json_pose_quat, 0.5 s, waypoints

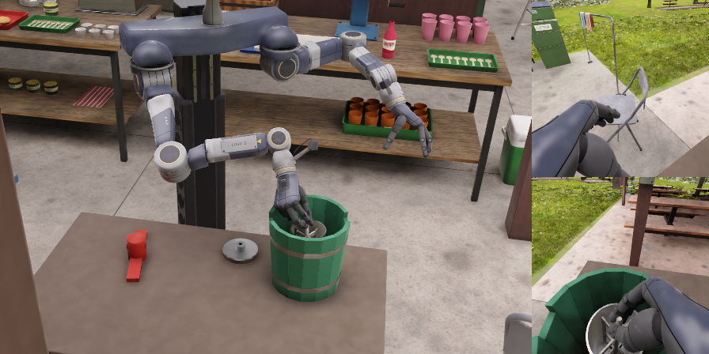R 610 56 206, 37 40 -84, 73 -68 0, 2, tips 16 37 124, 23 51 125, 7 57 126, -10 43 56, -22 42 51. L 509 433 302, 40 -38 -84, -72 -69 -3, 96, tips 15 12 123, 21 -106 124, 4 -106 125, -13 -107 122, -28 -104 102. Base. Camera 1901 -690 1236, -77 37 -51, 42 91 3
{"right": {"position": [0.610, 0.056, 0.206], "rotation": [0.112, -0.880, -0.382, -0.260], "gripper": 0.002, "thumb": [0.016, 0.037, 0.124], "index": [0.023, 0.051, 0.125], "middle": [0.007, 0.057, 0.126], "ring": [-0.010, 0.043, 0.056], "little": [-0.022, 0.042, 0.051]}, "left": {"position": [0.509, 0.433, 0.302], "rotation": [0.101, 0.880, -0.378, 0.269], "gripper": 0.096, "thumb": [0.015, 0.012, 0.123], "index": [0.021, -0.106, 0.124], "middle": [0.004, -0.106, 0.125], "ring": [-0.013, -0.107, 0.122], "little": [-0.028, -0.104, 0.102]}, "base": [0.000, 0.000, 0.000]}

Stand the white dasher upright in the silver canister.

{"right": {"gripper": 0.020, "thumb": [0.015, 0.029, 0.124], "index": [0.023, 0.064, 0.125], "middle": [0.007, 0.065, 0.126], "ring": [-0.010, 0.041, 0.060], "little": [-0.022, 0.041, 0.054]}}
